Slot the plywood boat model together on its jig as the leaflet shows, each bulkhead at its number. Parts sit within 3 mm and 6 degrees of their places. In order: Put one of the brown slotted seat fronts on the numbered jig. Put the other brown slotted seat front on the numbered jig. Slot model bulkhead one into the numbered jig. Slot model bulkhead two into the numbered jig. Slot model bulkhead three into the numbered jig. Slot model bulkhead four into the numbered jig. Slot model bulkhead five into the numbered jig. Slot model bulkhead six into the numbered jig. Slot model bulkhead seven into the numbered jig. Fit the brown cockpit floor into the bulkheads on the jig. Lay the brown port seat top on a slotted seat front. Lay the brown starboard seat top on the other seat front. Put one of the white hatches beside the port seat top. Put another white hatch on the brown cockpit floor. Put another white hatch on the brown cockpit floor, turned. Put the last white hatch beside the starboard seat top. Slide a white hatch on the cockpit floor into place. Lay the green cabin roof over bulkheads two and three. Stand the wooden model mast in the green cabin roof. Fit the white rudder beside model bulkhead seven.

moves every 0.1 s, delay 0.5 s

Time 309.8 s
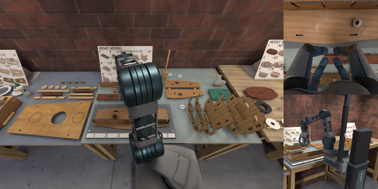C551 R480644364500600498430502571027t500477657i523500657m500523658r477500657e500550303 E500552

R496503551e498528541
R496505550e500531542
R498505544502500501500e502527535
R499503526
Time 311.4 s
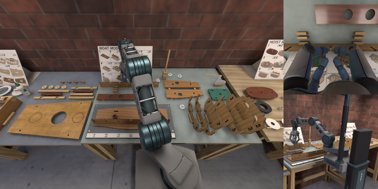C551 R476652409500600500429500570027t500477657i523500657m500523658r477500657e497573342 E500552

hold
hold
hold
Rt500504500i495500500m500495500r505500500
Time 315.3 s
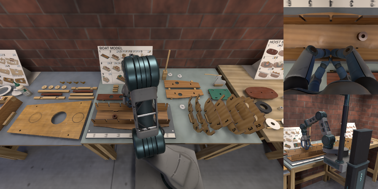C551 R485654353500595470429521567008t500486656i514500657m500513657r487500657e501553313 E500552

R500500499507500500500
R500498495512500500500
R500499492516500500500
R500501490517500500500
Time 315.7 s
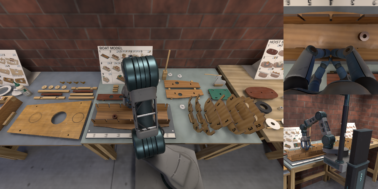C551 R485656352501596471429521567008t500486656i514500657m500513657r487500657e500554313 E500552

R501502490515500500500
R501503493509500500500
R500503497
Rt500510495r519500489
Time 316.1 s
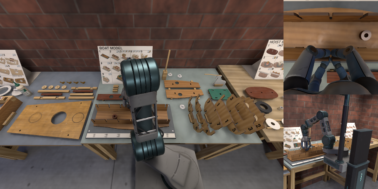C551 R485656351501599487429510570008t500486656i514500657m500513657r487500657e500550303 E500552

hold
hold
Rt500505498i490500495m500490495r510500495
Rt500501500i501500500m500501500r499500500
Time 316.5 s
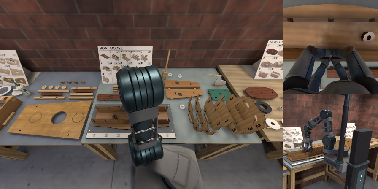C551 R485658349500600501429500570008t500486656i514500657m500513657r487500656e500548294 E500552

Rt500498500i502500500m500502500r498500500
Rt500496500i504500500m500504500r496500500
Rt500494500i506500500m500507500r494500500
Rt500492501i507500500m500508500r493500500
Rt500495501m500506500
Rt500498501i502500500m500502500
R500491500
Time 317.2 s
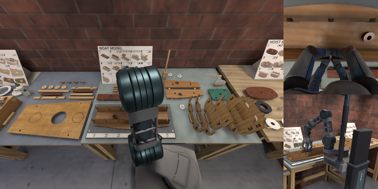C551 R485658349501600501429500570012t500484656i516500657m500516657r484500657e500548294 E500552

R500476500
R509469502500503500500
R524474505500507500500
R538481509499511500500e508499494
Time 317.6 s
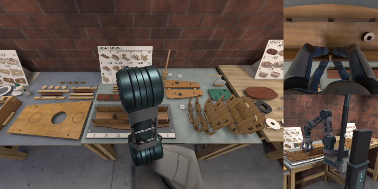C551 R485658349501600500429500570027t500477657i523500657m500523657r478500657e500548294 E500552

R547485511499514500500
R551486510500515499500
R553486510500516499500
R554487509500517500500
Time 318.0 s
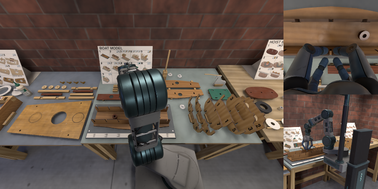C551 R487649349501600501431500572026t500477657i522500657m500523657r477500657e503546288 E500552

R554488507500517500500
R554489505499517499500
R554491503499517499500
R554492502500517500500
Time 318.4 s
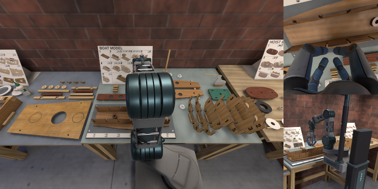C551 R507642353501600501446500584026t500477657i522500657m500522657r477500657e507546288 E500552

R555492500500517500500
R555493499500517500500
R555494498500517499500
R555495497500517499500
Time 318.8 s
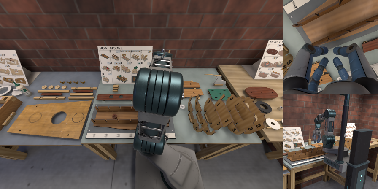C551 R529637356501600500469500595026t500477657i522500657m500522657r477500657e512546292 E500552

R555495495500517500500
R555496494500517500500
R555496493500517499500
R554497492500517499500
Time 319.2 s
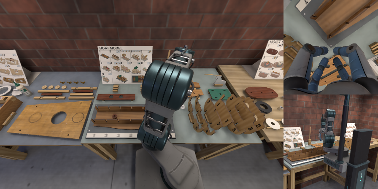C551 R552634356500600500493500600026t500477657i522500657m500522657r477500657e519546298 E500552

R554497490500517500500
R554498488500517500500
R553499486500517500500
R552500484500517499500
